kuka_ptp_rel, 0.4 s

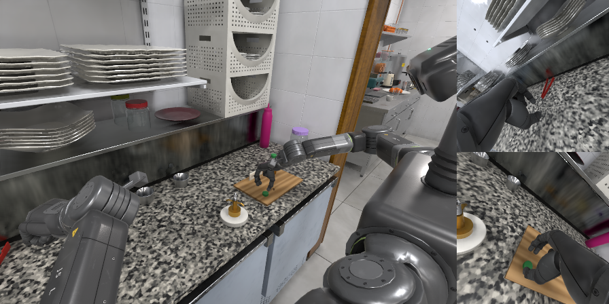R joints 80 58 -92 109 -134 61 -112, 509 -251 911, 1 2 -100, 100 -6 1, 37, tips 15 21 124, 24 73 125, 6 74 125, -10 40 66, -21 40 60. L joints 65 80 -51 116 42 -73 61, 499 451 1097, 31 15 -94, -85 -39 -34, 9, tips 15 -29 124, 15 -64 125, 6 -44 74, -10 -40 66, -21 -39 60. Torso joints 316. Base. Camera 26 468 1471, 63 -64 -43, -70 -71 4

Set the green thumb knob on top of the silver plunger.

R: PTP_REL {A1 -1.46, A2 1.24, A3 -0.73, A4 -1.67, A5 -0.51, A6 -3.33, A7 -2.73}
R: GRIP(38.6)
R: SET_little({little_x -0.2, little_y -1.1, little_z 0.2})
L: GRIP(9.7)
